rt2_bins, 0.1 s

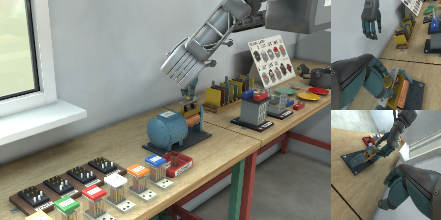R 533 -111 247, 39 10 -92, -17 98 4, 46, tips 15 16 125, 21 77 125, 4 78 125, -12 78 122. L 401 77 194, -1 -1 -100, -75 66 0, 38, tips 15 -20 124, 21 -73 126, 4 -73 126, -13 -73 122. Base. Camera -536 1266 707, 63 -69 -36, -74 -68 2

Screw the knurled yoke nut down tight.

0 128 128 128 128 128 128 131 128 128 128 128 128 128 128 128 128 128 128 128 129 127 128 129 128 169 154 128 128 128 128 128 128 128 128 128 128 128 128 128 128 128
